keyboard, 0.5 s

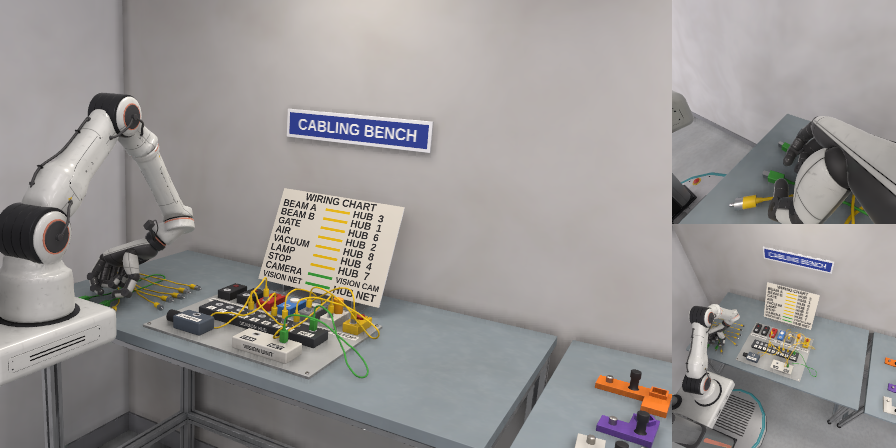R -605 649 1743, -16 86 -49, -95 -1 31, 12, tips 24 43 154, 25 91 156, 9 62 105, -14 57 94, -31 55 85. Base. Camera 671, 1 22 97, 100 -6 0

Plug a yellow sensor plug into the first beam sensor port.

> a5 f22 s11 q1 x1
